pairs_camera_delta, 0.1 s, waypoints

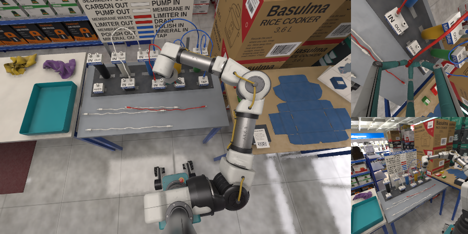R -1 -222 909, 18 -4 98, 85 -50 -17, 5, tips 0 -12 198, 3 7 196, -4 7 196. Base. Camera 1738, 0 -36 -93

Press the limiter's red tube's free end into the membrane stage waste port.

position x=-72 y=-59 z=-19 rotation rx=+14.3 ry=-6.9 rz=+5.7 grip=+48 thumb thumb_x=+0 thumb_y=+36 thumb_z=-17 index index_x=-34 index_y=-29 index_z=-25 middle middle_x=+37 middle_y=-25 middle_z=-24 | base forward=+0 left=+0 turn_left=+0.0
